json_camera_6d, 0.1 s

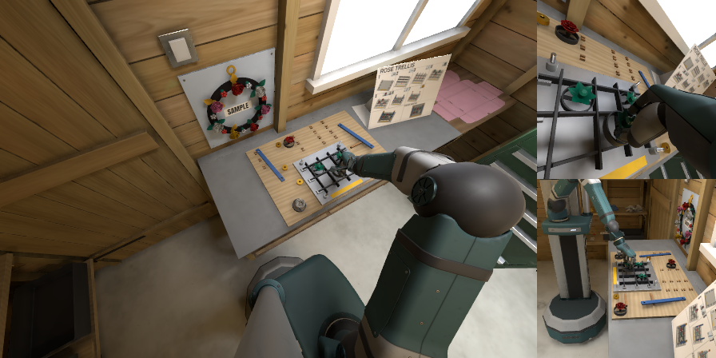R 327 -44 816, 1 48 88, 24 -86 46, 6, tips 16 31 123, 16 59 124, 6 45 63. Base. Head 63 63. Camera 1585, 0 -46 -89
{"arm": {"position": [0.327, -0.044, 0.816], "rotation": [-0.972, -0.201, 0.125, 0.236, -0.855, 0.462], "gripper": 0.006, "thumb": [0.016, 0.031, 0.123], "index": [0.016, 0.059, 0.124], "middle": [0.006, 0.045, 0.063]}, "base": [0.000, 0.000, 0.000], "head": [1.099, 1.098]}

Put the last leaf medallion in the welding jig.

{"arm": {"position": [0.328, -0.043, 0.820], "rotation": [-0.972, -0.202, 0.124, 0.236, -0.859, 0.454], "gripper": 0.000, "thumb": [0.017, 0.040, 0.121], "index": [0.018, 0.051, 0.122], "middle": [0.006, 0.045, 0.063]}, "base": [0.000, 0.000, 0.000], "head": [1.098, 1.098]}
